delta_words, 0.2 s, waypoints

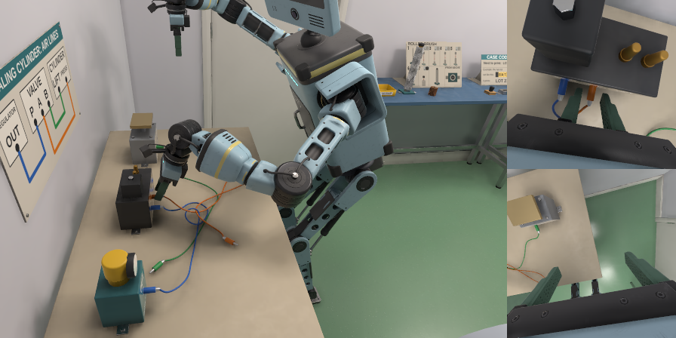R -256 375 1335, 0 100 1, -18 -1 98, 110. L -238 649 819, -40 91 -6, -18 -1 98, 32. Base. Camera 715, 3 56 83, 100 -6 0

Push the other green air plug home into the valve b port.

R right 0 L right 9 up 21 near 4 ccw 2 B500500500
